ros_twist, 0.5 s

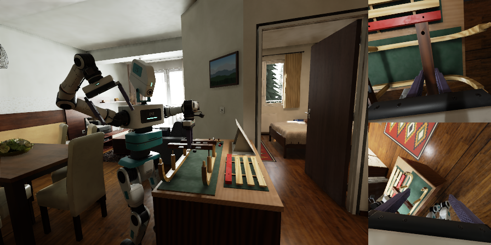R 408 -435 445, 26 32 -91, -60 -69 -42, 128. L 494 -8 207, -1 0 -100, 37 -93 -1, 34. Base. Camera 1106 -858 504, -60 79 -14, 80 60 -5

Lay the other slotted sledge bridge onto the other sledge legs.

right_twist: {linear: {x: 0.000, y: 0.000, z: 0.000}, angular: {x: 0.00, y: 0.00, z: 0.00}}
right_gripper: {position: 0.128}
left_twist: {linear: {x: -0.001, y: -0.001, z: -0.017}, angular: {x: 0.00, y: 0.00, z: 0.00}}
left_gripper: {position: 0.024}
cmd_vel: {linear: {x: 0.000, y: 0.000}, angular: {z: 0.000}}
